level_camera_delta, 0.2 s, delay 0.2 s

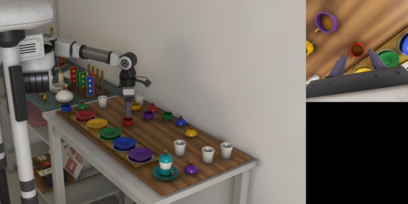R -101 715 1698, -1 100 0, 11 0 -99, 62. Base. Camera 1555, 0 37 93, 100 -1 0

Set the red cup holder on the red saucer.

R500524500500500500500 B500500500
